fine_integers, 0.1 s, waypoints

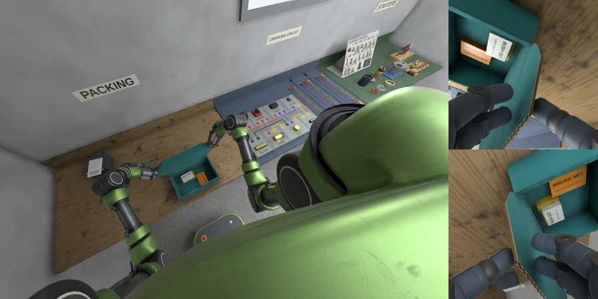R 533 -177 194, 1 62 -78, -95 24 17, 14, tips 0 -15 143, 12 16 145, -12 16 145. L 519 147 193, 7 -62 -78, 93 33 -18, 15, tips 0 15 143, 12 -17 145, -12 -17 145. Base. Camera 92 -32 919, 44 -24 -87, -48 -88 0
53317,-17684,19364,-15601,21299,7268,1371,0,-1488,14256,1152,1570,14474,-1151,1616,14464,51865,14724,19324,14490,21813,-7030,1541,0,1544,14298,1152,-1723,14473,-1151,-1690,14493,0,0,0

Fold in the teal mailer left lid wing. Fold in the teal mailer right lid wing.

53306,-17774,19462,-15466,21248,7318,1360,0,-1184,14176,1152,1196,14439,-1151,1241,14429,51876,14754,19300,14480,21814,-7026,1423,0,1134,14164,1152,-1340,14383,-1152,-1308,14403,-7,25,0
